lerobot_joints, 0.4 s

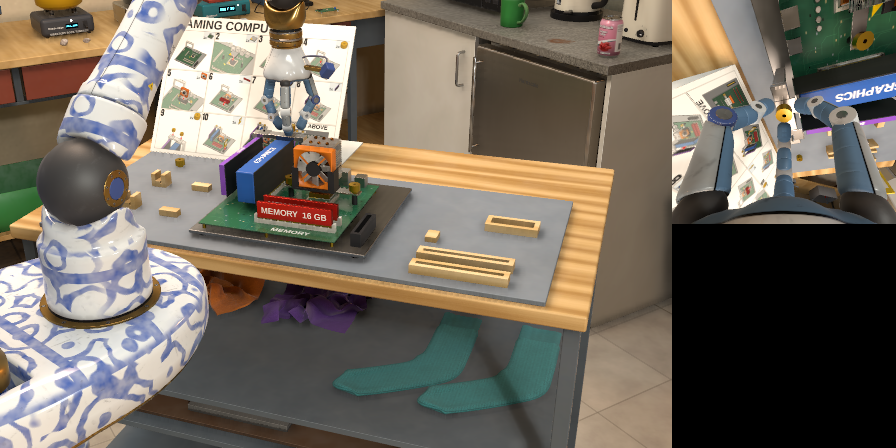R joints -17 43 1 66 -1 71 -139, 607 171 128, 0 0 -100, -92 38 0, 27, tips 0 -21 147, 19 11 147, -19 11 146. Torso joints 570. Base. Camera -476 -910 638, 67 60 -43, 66 -75 -2
{"j1.pos": -16.6, "j2.pos": 42.9, "j3.pos": 1.4, "j4.pos": 66.4, "j5.pos": -1.1, "j6.pos": 70.7, "j7.pos": -139.5, "grip.pos": 19, "thumb_x.pos": 0.0, "thumb_y.pos": -21.3, "thumb_z.pos": 146.9, "index_x.pos": 19.4, "index_y.pos": 10.9, "index_z.pos": 147.0, "middle_x.pos": -18.5, "middle_y.pos": 10.9, "middle_z.pos": 146.4, "t1.pos": 569.6, "forward.pos": 0.0, "left.pos": 0.0, "turn_left.pos": 0.0}

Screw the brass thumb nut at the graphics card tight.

{"j1.pos": -16.7, "j2.pos": 43.0, "j3.pos": 1.2, "j4.pos": 66.5, "j5.pos": -0.9, "j6.pos": 70.4, "j7.pos": -138.4, "grip.pos": 1, "thumb_x.pos": 0.0, "thumb_y.pos": -14.0, "thumb_z.pos": 146.9, "index_x.pos": 11.4, "index_y.pos": 6.2, "index_z.pos": 146.6, "middle_x.pos": -10.9, "middle_y.pos": 6.8, "middle_z.pos": 146.7, "t1.pos": 569.6, "forward.pos": 0.0, "left.pos": 0.0, "turn_left.pos": 0.0}
